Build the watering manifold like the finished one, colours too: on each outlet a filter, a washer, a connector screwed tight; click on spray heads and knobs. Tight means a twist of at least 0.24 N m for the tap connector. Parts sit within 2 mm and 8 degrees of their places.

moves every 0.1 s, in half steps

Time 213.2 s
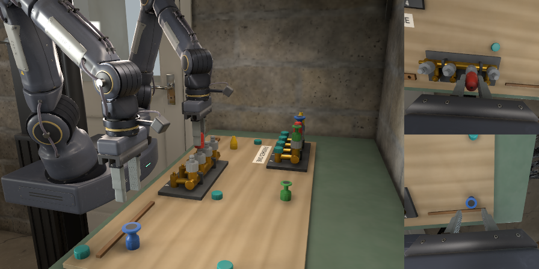C516 R455579415500600500466500406046e402471445 L493578496500600500466500406027e463473552

L500512502
hold
hold
hold
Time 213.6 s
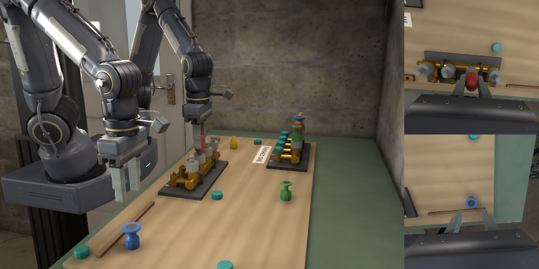C516 R455579415500600500466500406046e402471445 L493580496500600500466500406027e463473551

L498508502
L498518502
L500524502
L500528502
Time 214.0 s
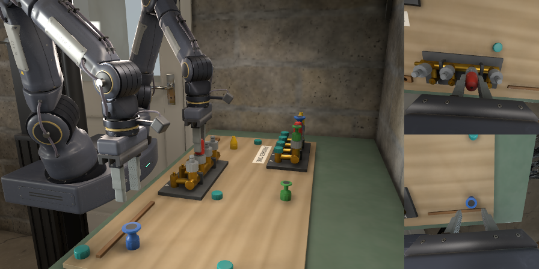C516 R455579415500600500466500406046e402471445 L493583496500600500466500406027e464474549

L500526502
L500526502
L500524502
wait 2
L500514502
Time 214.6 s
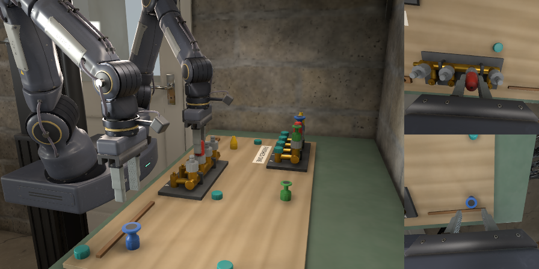C516 R455579415500600500466500406046e402471445 L493584496500600500466500406027e464474549

L500506502
L500500502
L500496502
hold
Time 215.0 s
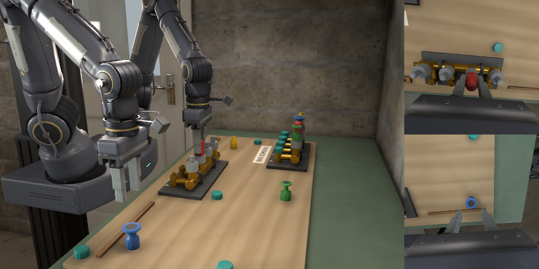C516 R455579415500600500466500406046e402471445 L493584496500600500466500406027e464474549

hold
L500494502500500500513
hold
hold
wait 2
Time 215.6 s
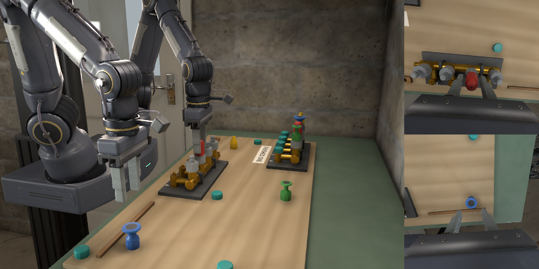C516 R455579415500600500466500406046e401471445 L493583496500600500466500406040e464474549

L498500502
L498494502
L498480502
L498454502
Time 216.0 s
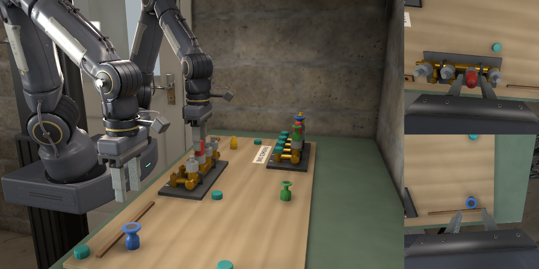C516 R455579415500600500466500406046e402471445 L493580496500600500466500406040e463473550

L497428504
L508430526500500500504
L523462563
L538494592
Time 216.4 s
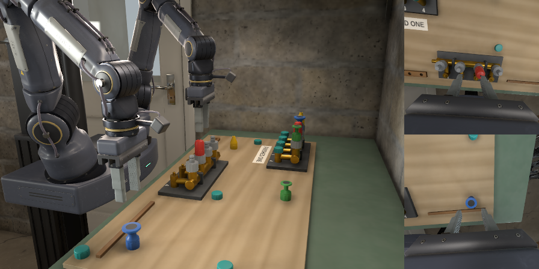C516 R455579415500600500466500406046e402471445 L496569505500600500466500406044e460471561

L539510600
L539514600
L539518600
L538520596
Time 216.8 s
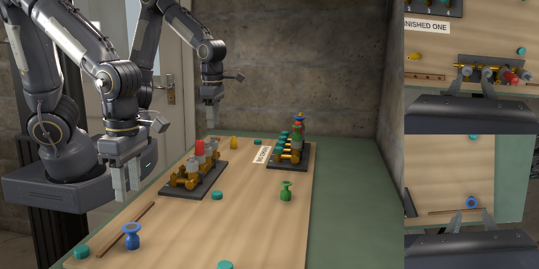C516 R455579415500600500466500406046e402471445 L505572526500600500466500406044e459471572

L537520598
L537522598
L539524598
L538524596
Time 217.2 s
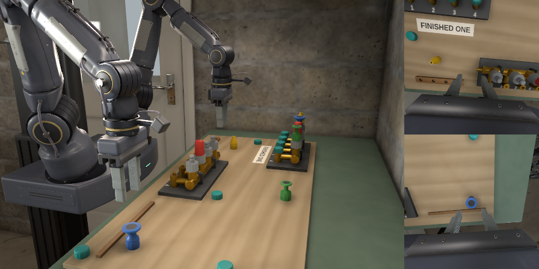C516 R455579415500600500466500406046e402471445 L514578548500600500466500406044e460472579

L538524594
L536526592
L535528588
L531528579
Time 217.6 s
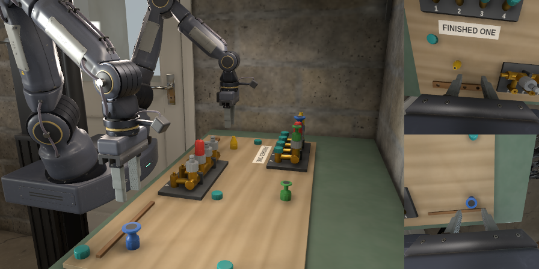C516 R455579415500600500466500406046e402471445 L522584567500600500466500406044e464473581

L525524565e525510496
L518520548
L512518533
L506518521
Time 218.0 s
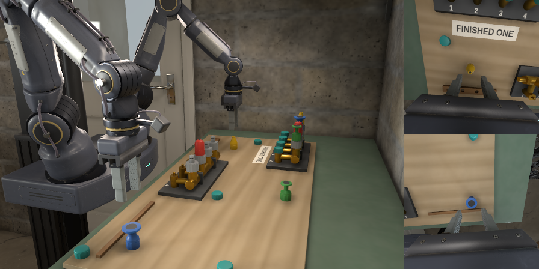C516 R455579415500600500466500406046e401471445 L526588577500600500466500406044e469476581

L502516511
L500510502
L498506500
hold
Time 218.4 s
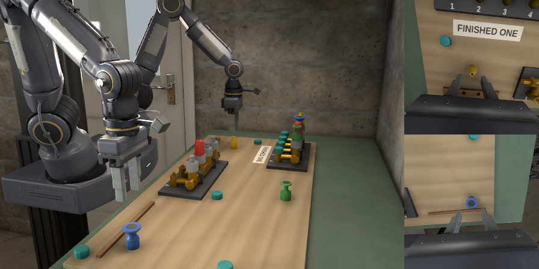C516 R455579415500600500466500406046e401471445 L526591577500600500466500406044e471476581

hold
hold
L498510500
L496524499
L496542499
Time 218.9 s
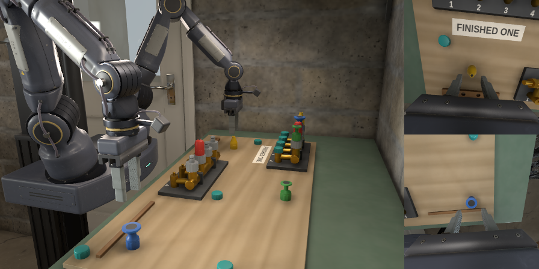C516 R455579415500600500466500406046e401471445 L526593577500600500466500406044e473477580

L498552500
L498552500
L498544500
L498528500
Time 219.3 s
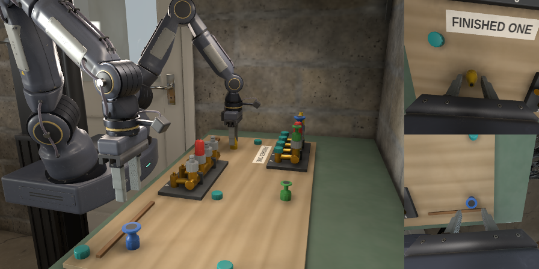C516 R455579415500600500466500406046e401471445 L526604577500600500466500406044e481482578

L498512500
L498504500
hold
hold
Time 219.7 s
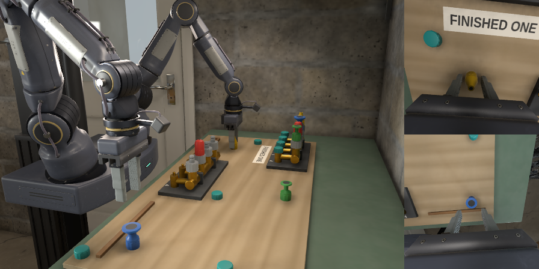C516 R455579415500600500466500406046e401471445 L526606577500600500466500406044e482483578

hold
L500498502500500500460
L500498502500500500460
L498498502500500500460
L498498500500500500464
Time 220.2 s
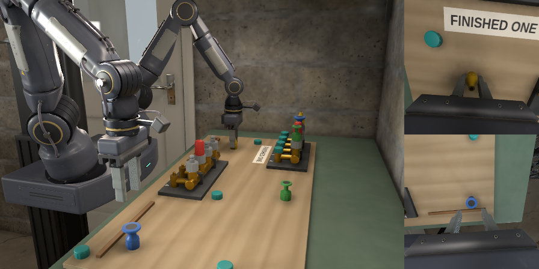C516 R455579415500600500466500406046e401471445 L526606577500600500466500406027e482483578

hold
hold
L496492499
L495480495
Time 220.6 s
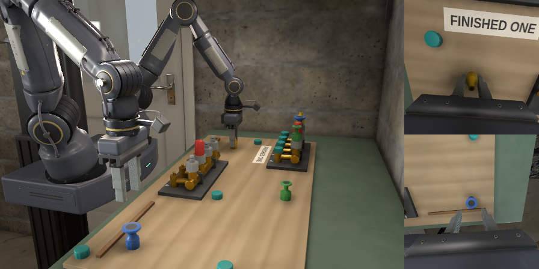C516 R455579415500600500466500406046e401471445 L526605577500600500466500406026e482482578

L487466479
L478450455
L471442436
L467438425
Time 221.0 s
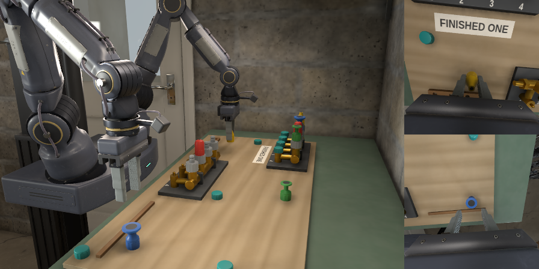C516 R455579415500600500466500406046e401471445 L521595566500600500466500406026e473477576

L463442420
L462444418
L460446418
L460448418
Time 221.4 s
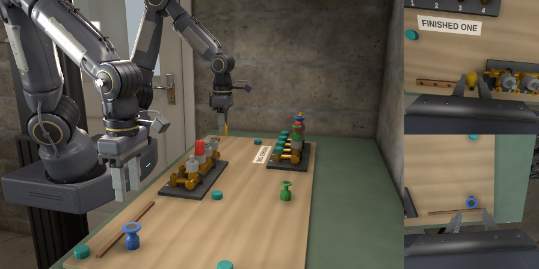C516 R455579415500600500466500406046e402471445 L513582548500600500466501406026e462472576

L461452420
L466460427
L470468438
L475476449
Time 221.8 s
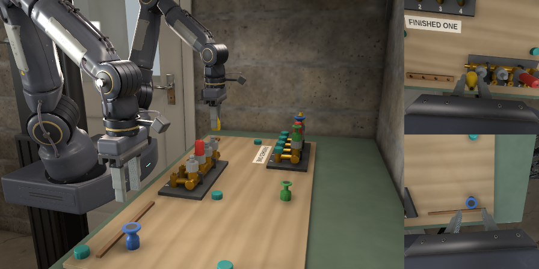C516 R455579415500600500466500406046e402471445 L506574533500600500466501406026e458471575

L480488462
L487500473
L491508484
L495512493
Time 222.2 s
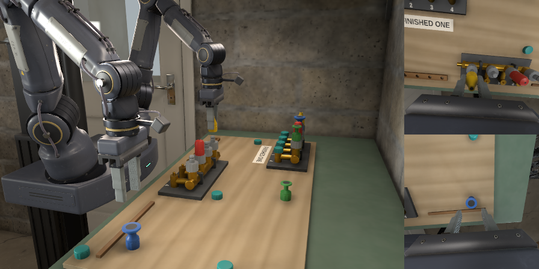C516 R455579415500600500466500406046e402471445 L504575527500600500466500406026e458470572

L498510500
hold
L498502502
hold
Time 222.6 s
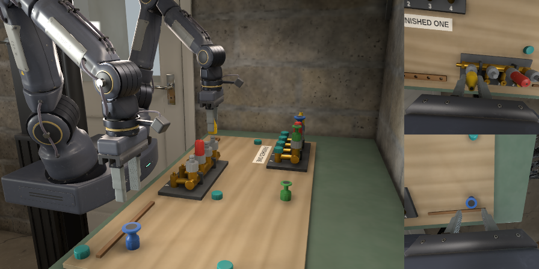C516 R455579415500600500466500406046e402471445 L504576527500600500466500406026e459471571

hold
L500498502
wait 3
L500508502
L500518502
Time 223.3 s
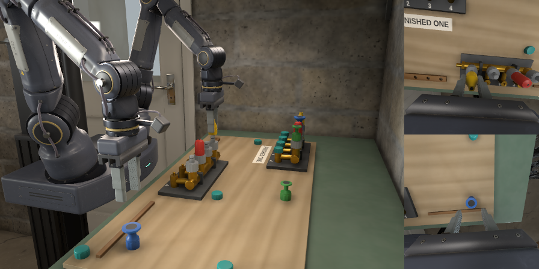C516 R455579415500600500466500406046e402471445 L504577527500600500466500406026e459471571

L498518502
L498512502
L498506502
hold
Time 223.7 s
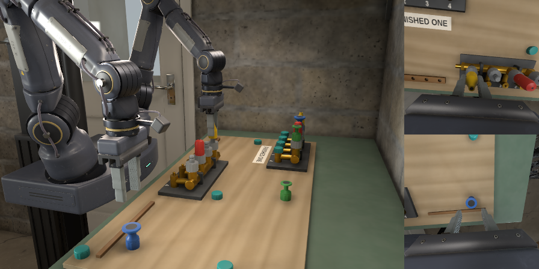C516 R455579415500600500466500406046e402471445 L504580527500600500466500406026e461471569

hold
hold
L500506502
L500516502
L500524502
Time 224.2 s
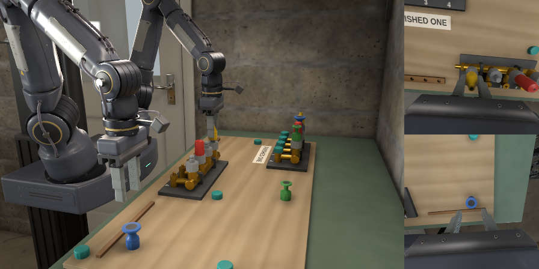C516 R455579415500600500466500406046e402471445 L504582527500600500466500406026e461471569

L500530502
L500528502
L500528502
hold
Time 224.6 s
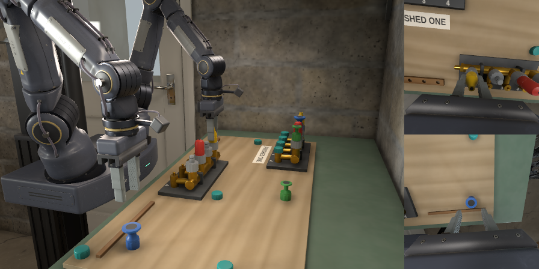C516 R455579415500600500466500406046e402471445 L504584527500600500466500406026e463472567

hold
L500514502
L500506502
L500500502
L500496502
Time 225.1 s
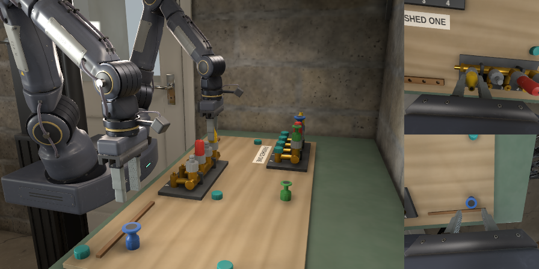C516 R455579415500600500466500406046e402471445 L504584527500600500466500406026e462472567

hold
hold
L500494502500500500514
hold
hold
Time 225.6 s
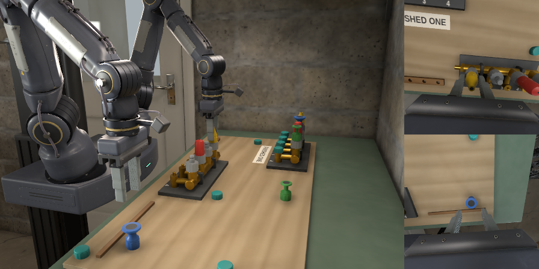C516 R455579415500600500466500406046e401471445 L504583528500600500466500406040e462472568

hold
L498498500
L498486500
L498468502
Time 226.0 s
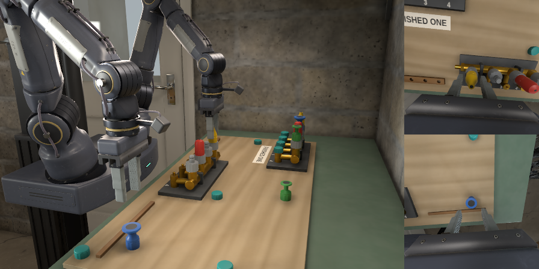C516 R455579415500600500466500406046e401471445 L504581527500600500466500406040e462471568

L499438504
L504420509
L526440537
R500502502 L552470570
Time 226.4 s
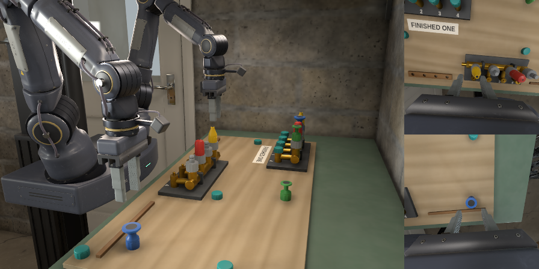C516 R455579415500600500466500406046e402471445 L508568533500600500466500406040e456470577

R500512502 L566494587
R498524502 L567504589
R498536502 L565510589
R498542502500500500510 L564512587
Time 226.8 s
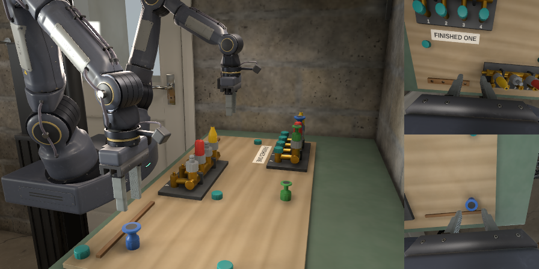C516 R455585415500600500466500406046e406472445 L523569552500600500466500406040e459472579

R498538502 L563514589e532510490
R498528502 L564514587e539512487
R498518502 L564516587
R498510502 L564520585
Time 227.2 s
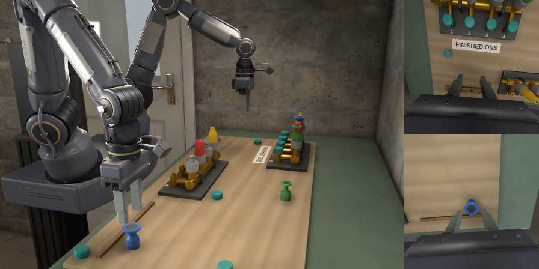C516 R455591415500600500466500406046e412473444 L537572570499600500466500406040e468474577

R498506502 L561524582
L554526573
L538524551
L521520530
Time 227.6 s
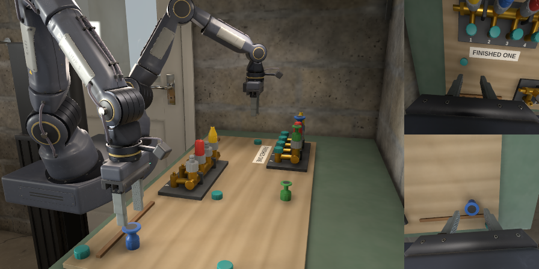C516 R455592416500600500466500406056e413473443 L548578584499600500466500406040e479480577

L508510512
hold
hold
hold
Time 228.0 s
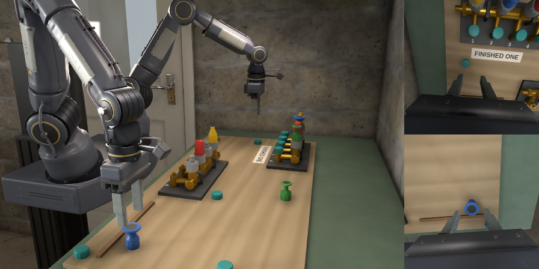C516 R455592416500600500466500406056e413473443 L548579585500600500466500406040e481481577

R498510500
R498524500
R498540500 L498500500
R498550500
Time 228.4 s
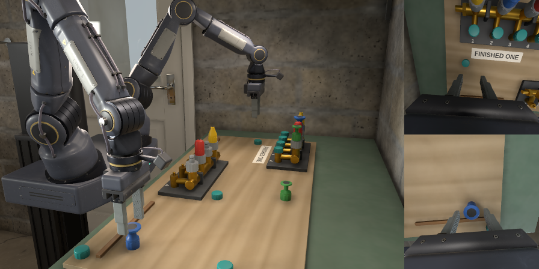C516 R455598415500600500466500406056e418474442 L548579585500600500466500406040e481481577

R498552502
R498544502
R498528500
R498512500
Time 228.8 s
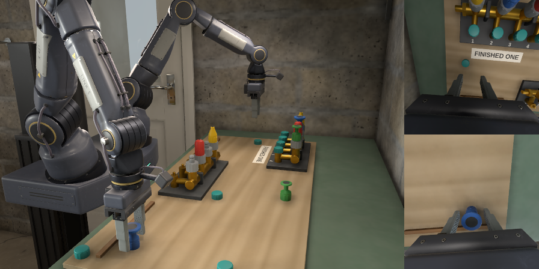C516 R455606415500600500466500406056e426478439 L548579585500600500466500406040e481481577

hold
hold
R498500500498500500460
R498500500498500500460
R500500502500500500460
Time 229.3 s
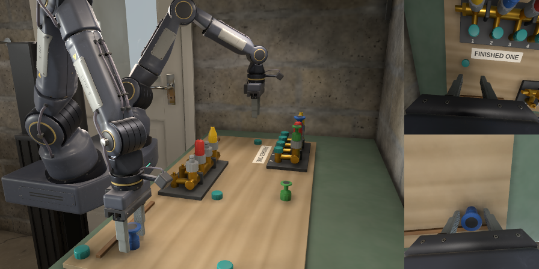C516 R455607415500600499466499406049e427478439 L548579585500600500466500406040e481481577

R498498502500500500460
R498498500500500500490
R498500500500500500490
R498498502500500500490
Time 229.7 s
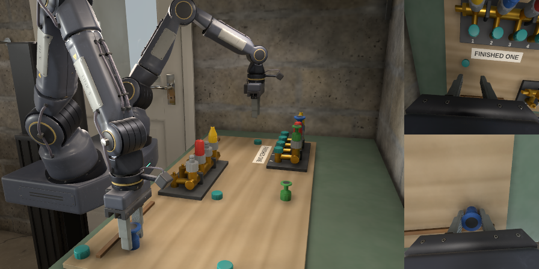C516 R455607416500600500466499406037e427478439 L548579585500600500466500406040e481481577

R501486506500500498490
R504472513
R514456537500500500500
R525446563
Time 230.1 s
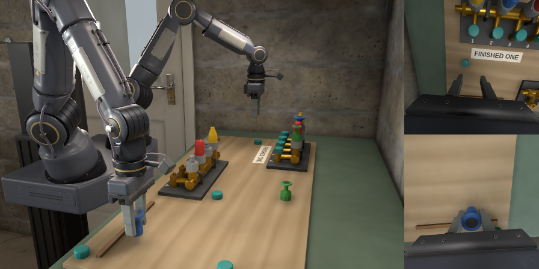C516 R458599421500600500466500406037e422475443 L548579585500600500466500406040e481481577

R533446579e475476550
R535450586
R539452590
R539452590
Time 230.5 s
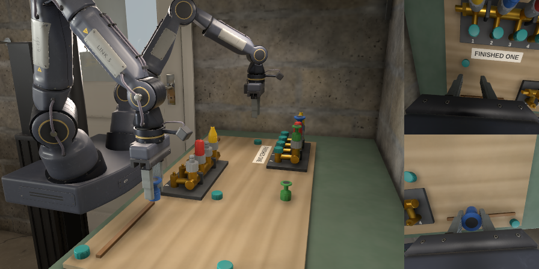C516 R466589440500600499466499406037e417471452 L548579585500600500466500406040e481481577

R537456590
R538458594
R540460595
R540462595
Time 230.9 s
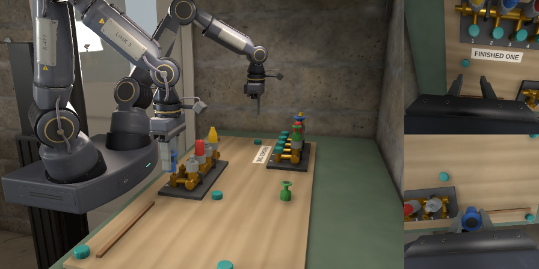C516 R475579460500600499466499406037e415469459 L548579585500600500466500406040e481481577

R540464593
R540466593
R540468596
R539470598
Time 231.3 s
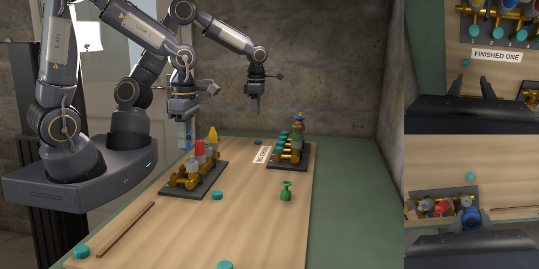C516 R484572481500600499466499406037e420469468 L548579585500600500466500406040e481481577

R542474597e531508556
R542478597e532512561
R539486590
R535494586
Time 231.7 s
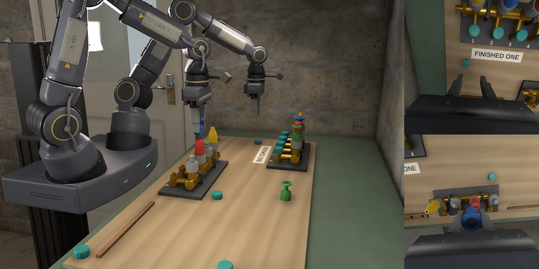C516 R494569502500600499466499406037e427472480 L548579585500600500466500406040e481481577

R528508570
R519518550
R513524529
R506526513
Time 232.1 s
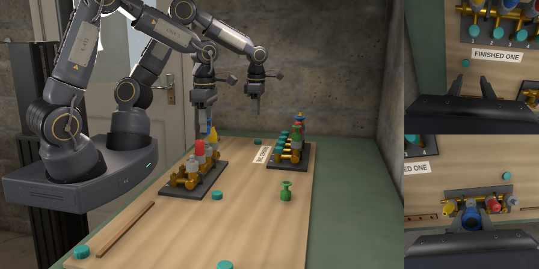C516 R498573512500600499466499406037e433476488 L549579585500600500466500406040e481481577

R501522504
R498514500
R496508497
R496504497
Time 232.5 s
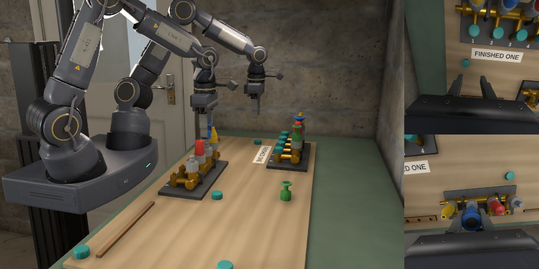C516 R498576512500600500466500406037e435477489 L548579585500600500466500406040e481481577

hold
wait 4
R496498497
hold
R496500497
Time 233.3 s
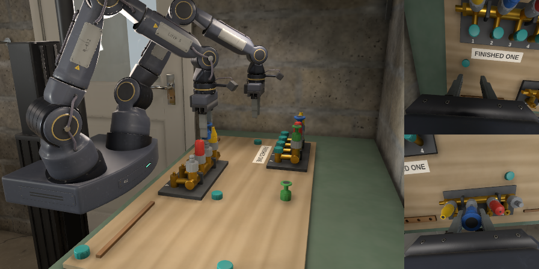C516 R498576512500600499466500406037e435477489 L549579585500600500466500406040e481481577

R496500497
hold
hold
R498508498
R498516498
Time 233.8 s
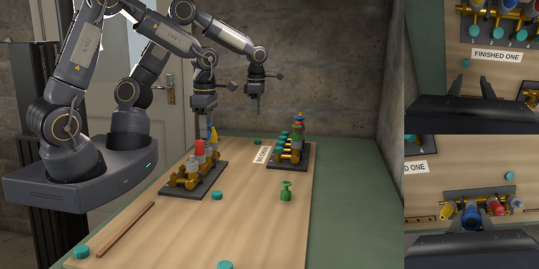C516 R498577512500600499466500406037e435477489 L548579585500600500466500406040e481481577

R496516499
R496510499
R498506500
hold
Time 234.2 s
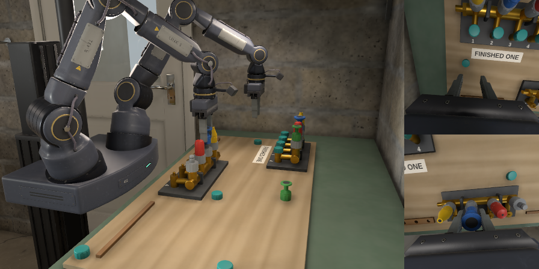C516 R498580512500600500466500406037e436477490 L549579585500600500466500406040e481481577

hold
hold
R496506497
R496516497
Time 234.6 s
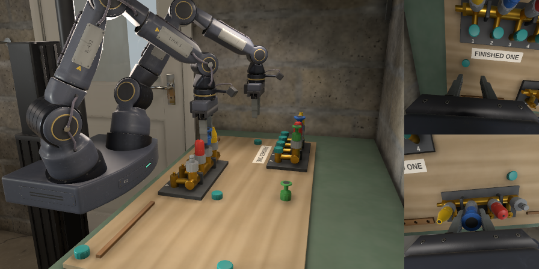C516 R498581512501600500466500406037e436478490 L548579585500600500466500406040e481481577

R496524497
R496530497
R496526497
R496528497
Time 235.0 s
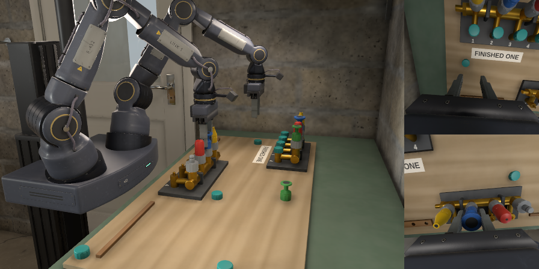C516 R498584512501600500466500406037e438479491 L548579585500600500466500406040e481481577

hold
hold
R494514497
R494506497
R494500497
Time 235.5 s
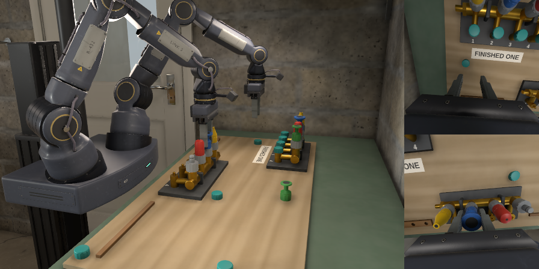C516 R498584512501600499466500406037e438479491 L549579585500600500466500406040e481482577

R494496497
hold
hold
R496494499502500500515
hold
